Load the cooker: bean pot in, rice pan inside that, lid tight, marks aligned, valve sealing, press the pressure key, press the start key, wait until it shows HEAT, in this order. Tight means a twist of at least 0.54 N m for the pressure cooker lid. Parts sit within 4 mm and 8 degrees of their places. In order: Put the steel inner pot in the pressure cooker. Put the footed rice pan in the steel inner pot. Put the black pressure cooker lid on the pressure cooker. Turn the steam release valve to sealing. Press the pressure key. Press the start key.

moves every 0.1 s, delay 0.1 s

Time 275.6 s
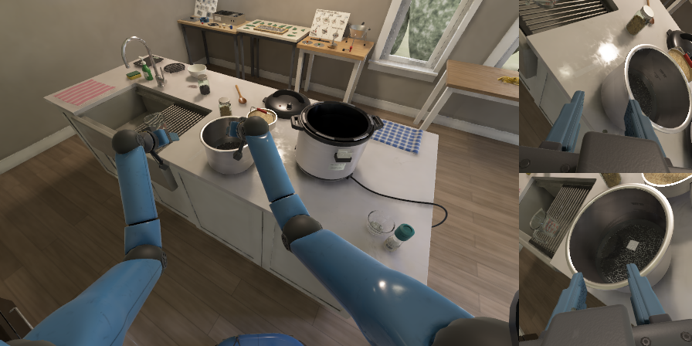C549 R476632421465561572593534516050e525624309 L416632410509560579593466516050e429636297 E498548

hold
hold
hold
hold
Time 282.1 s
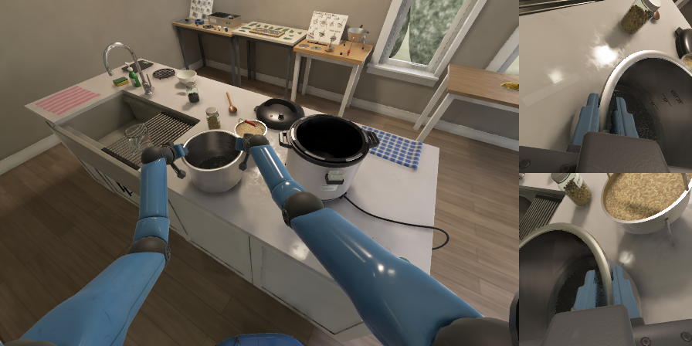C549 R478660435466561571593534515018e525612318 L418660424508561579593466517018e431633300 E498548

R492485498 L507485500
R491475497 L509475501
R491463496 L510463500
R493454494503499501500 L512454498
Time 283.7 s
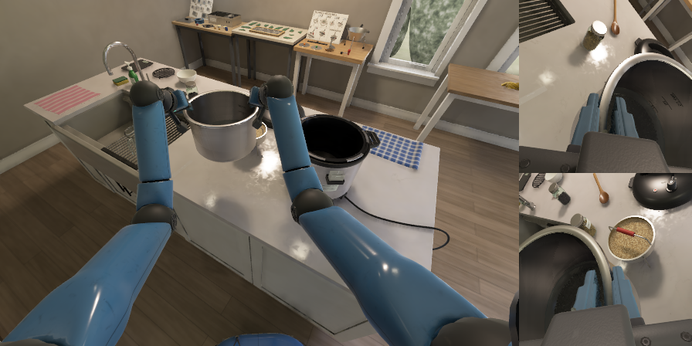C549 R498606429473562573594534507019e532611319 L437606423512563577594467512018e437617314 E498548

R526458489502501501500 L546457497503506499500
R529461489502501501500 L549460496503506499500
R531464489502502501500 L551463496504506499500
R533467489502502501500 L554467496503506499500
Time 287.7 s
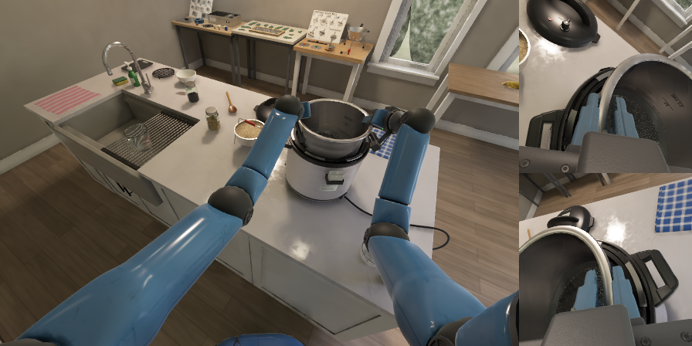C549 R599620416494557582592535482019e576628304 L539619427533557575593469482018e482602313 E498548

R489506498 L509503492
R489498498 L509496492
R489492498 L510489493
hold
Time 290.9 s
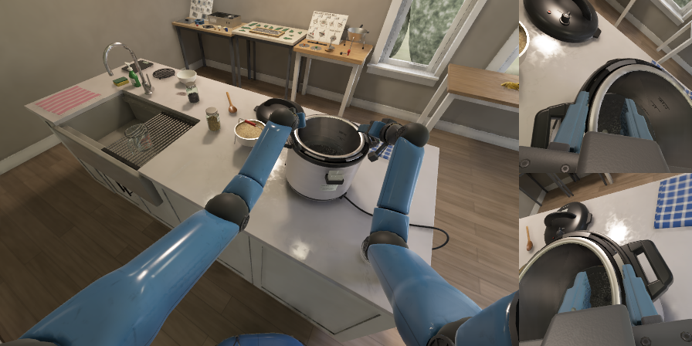C549 R600627416493555583592536485041e576632302 L537626428536556575592467480040e480606314 E498548

hold
hold
hold
R500494498 L499494497
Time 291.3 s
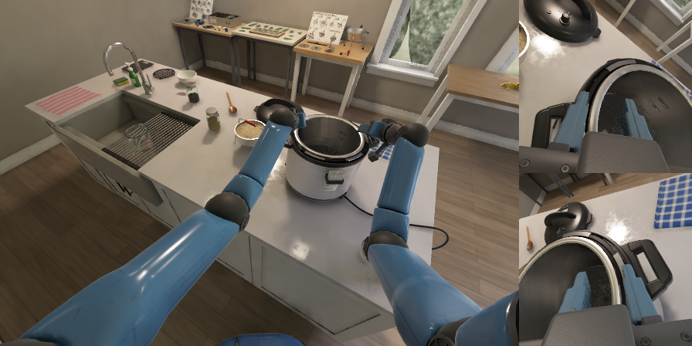C549 R601627416493555583592535485041e577632302 L538626428536556575592467480040e481606314 E498548

R500487496 L498487495
R500479492 L495479494
R500475489 L489476494500500502500
R500480487500501499500 L475482495498501507500
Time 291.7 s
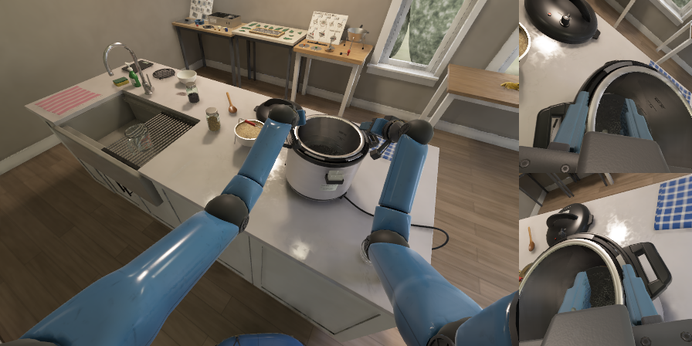C549 R601622414493555583592535485041e577631302 L536622427536556575592467480040e480607313 E498548

R500490485500501497500 L461492497497501511504
R499499483500501496500 L449501500497502514500
R499504482500502496500 L443506501496502516506
R499506481500502496500 L440507500496502516500
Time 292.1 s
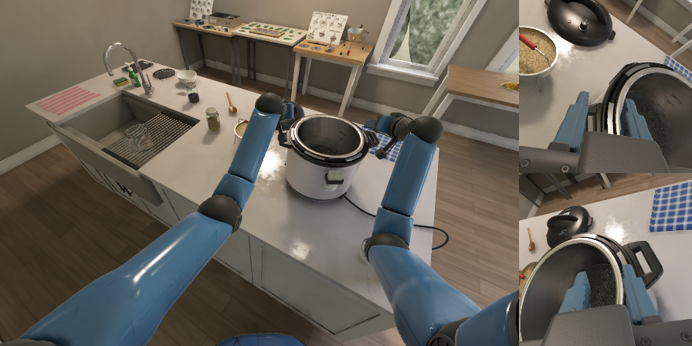C549 R601617408496555584593532484041e577633300 L521617426529563572596481479040e475609315 E498548

R499507481500502496500 L440506499496502515500
R500507480500502496500 L440505498496502515500
R500506480500502496500 L440504497496503515500
R500507480500502496500 L440504497496503514500
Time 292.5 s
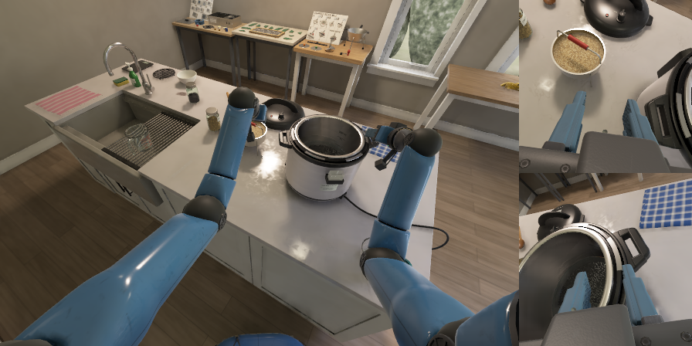C549 R600620399502555584594526481041e574639294 L495620426515572568597502476046e466612316 E498548

R499507481499502496500 L440503496496502513500
R499508480499502496500 L440502495496502513500
R499508480499503496500 L441502495496503513500
R500508480499503496500 L441501494496503513500
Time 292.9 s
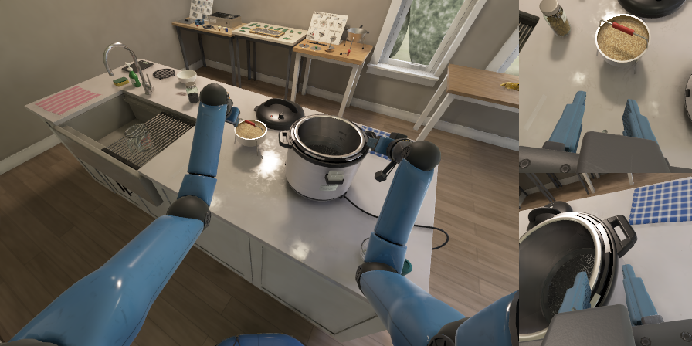C549 R600624391508555583595520477041e571644287 L469622424503577563593520471046e456614317 E498548

R499507480499502496500 L441501493496502512500
R499508479499502496500 L442500492496502511500
R499509479499503497500 L442499491496503511500
R500510479498503497500 L442499490496503511500
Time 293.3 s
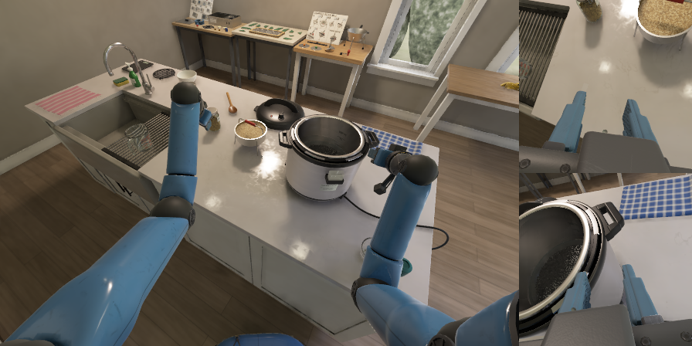C549 R600627382514556582595514473041e567648279 L443622422491580559587535465046e446615318 E498548

R499510479498503497500 L441499489496502511500
R499510478498503497500 L442498488496502510500
R499510478498502497500 L443498487496503510500
R499510478498502498500 L443498486495503510500
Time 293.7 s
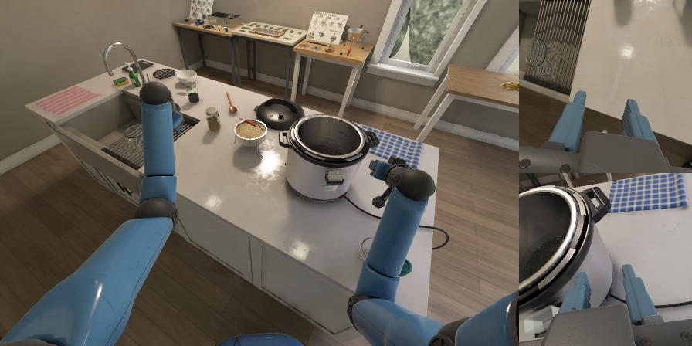C549 R599632372521557579595509469041e563652271 L417622417481581555579546459046e436615317 E498548

R499511478497503498500 L443497484495502510500
R499512478497503498500 L443496483495502509500
R498512478497502498500 L444497482495503509500
R498512477497502499500 L444496481495503508500
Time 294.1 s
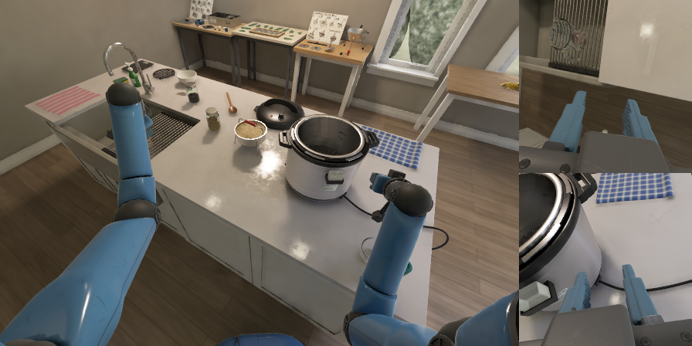C549 R599637363525559576594505465041e560654263 L392621411471582550569554452046e425615316 E498548

R498512477497503499500 L445495480495502508500
R498513478496503499500 L448495479495502508500
R497512480496502500500 L453496479495502507500
R498509485 L464496484496501505500
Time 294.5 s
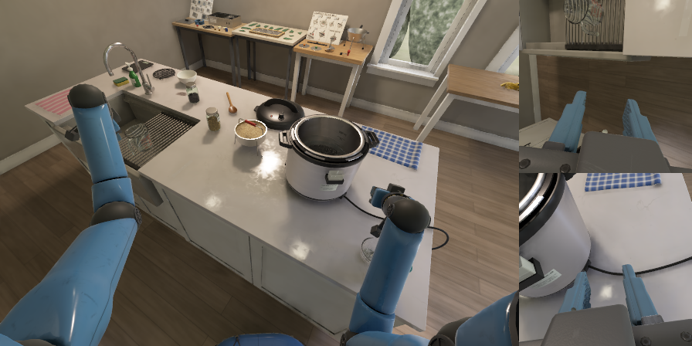C549 R598642353529563572592501461041e556656254 L368619403463581545560558445046e415613313 E498548

R499506490499501500500 L478497490498501503500
R500503495 L490498496499500502500
R501501499499500500500 L498499499
hold
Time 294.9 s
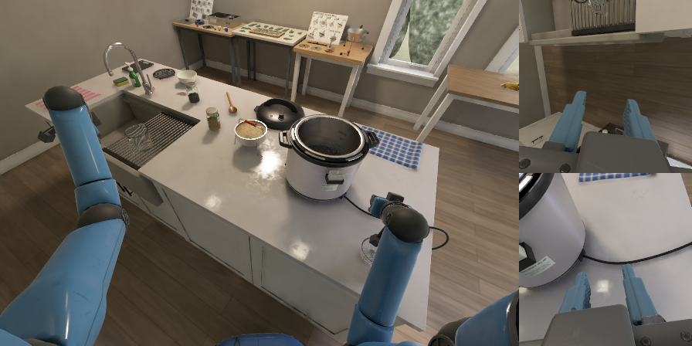C549 R597645348530564571592501460041e554657249 L356618398459581542556559442046e410612312 E498548

hold
L500500500
hold
R499499499
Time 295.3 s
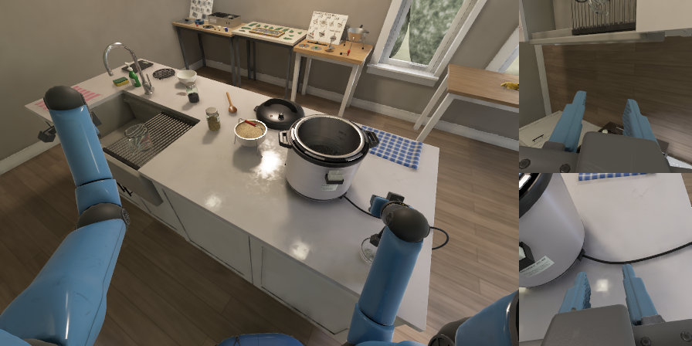C549 R597645348530565570592500460041e554656249 L356618398459581542556559442046e410612311 E498548

hold
hold
hold
B500499500
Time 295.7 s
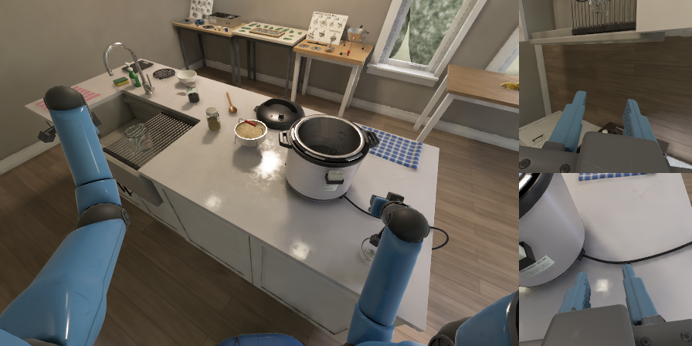C549 R597645348530565570592500460041e554656249 L356618398459581542556559442046e410612312 E498548

B498497502
B495495504
B492492507
B490489509
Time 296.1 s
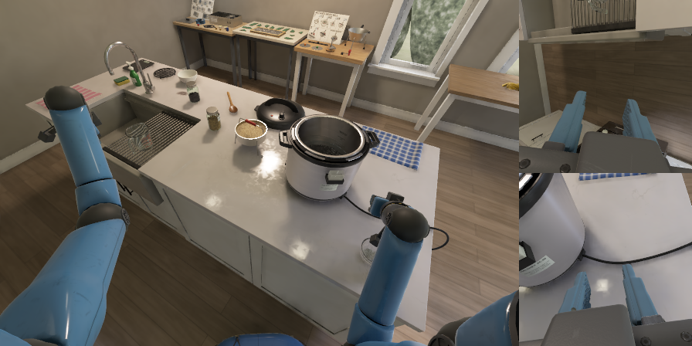C549 R597645348530565570592500460041e554656249 L356619398459581542556559442046e410612311 E498548

B488486511
B485484512
B483481515
B481479517
